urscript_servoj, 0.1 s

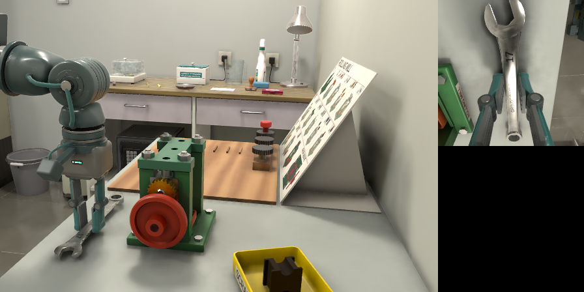R joints -1 81 70 70 0 -81 93, 642 13 23, 0 0 -100, -100 4 0, 18. Torso joints 653. Base. Camera 931 -569 336, -13 95 -28, 99 14 3
servoj([-0.0207, 1.4163, 0.070, 0.070, 0.0014, -1.4176, 1.6280])
rq_move(208)
set_torso([0.653])
set_base([0.000, 0.000, 0.0000])

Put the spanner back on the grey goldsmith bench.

servoj([-0.0205, 1.4119, 0.070, 0.070, 0.0018, -1.4132, 1.6279])
rq_move(255)
